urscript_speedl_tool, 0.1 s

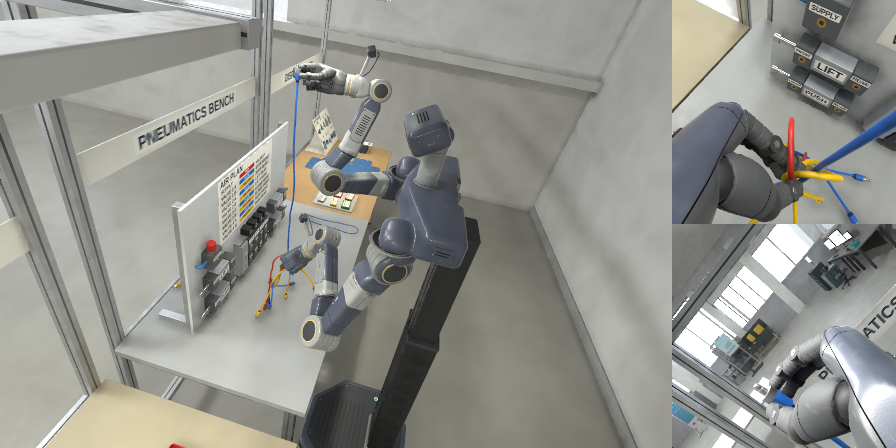R -66 237 1072, -78 1 -62, -62 -7 78, 9, tips 15 35 124, 23 59 125, 6 59 125, -10 43 56, -22 42 51. L -45 884 1041, -8 76 64, 81 -33 49, 2, tips 15 -33 125, 26 -46 124, 6 -55 125, -10 -43 56, -22 -42 51. Base. Camera 2047, 8 55 83, 99 -14 0

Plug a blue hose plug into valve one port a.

speedl(in_tool([-0.001, 0.005, -0.002, 0.00, 0.00, 0.00]), a=5) # right
rq_move(255) # right
set_thumb([0.000, 0.000, 0.000]) # right
set_index([0.000, 0.000, 0.000]) # right
set_middle([0.000, 0.000, 0.000]) # right
set_ring([0.000, 0.000, 0.000]) # right
set_little([0.000, 0.000, 0.000]) # right
speedl(in_tool([-0.072, -0.010, -0.033, -0.08, 0.08, -0.03]), a=5) # left
rq_move(255) # left
set_thumb([0.000, 0.000, 0.000]) # left
set_index([0.000, 0.000, 0.000]) # left
set_middle([0.000, 0.000, 0.000]) # left
set_ring([0.000, 0.000, 0.000]) # left
set_little([0.000, 0.000, 0.000]) # left
set_base([0.000, 0.000, 0.00])
